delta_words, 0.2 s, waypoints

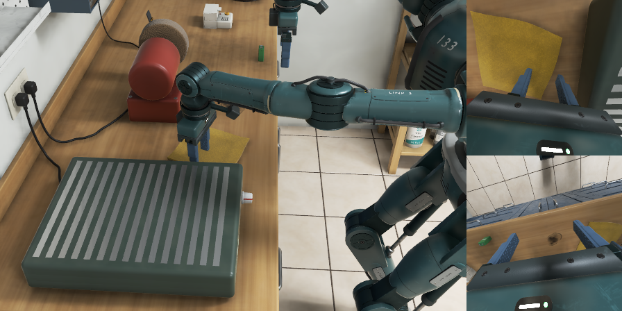R 137 646 1255, 0 100 0, -6 0 -100, 110. L -78 779 992, 2 100 6, -38 7 -92, 49. Camera 818, 0 62 78, 100 0 0

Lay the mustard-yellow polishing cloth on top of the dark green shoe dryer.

R right 0 L left 1 down 19 tipaway 0
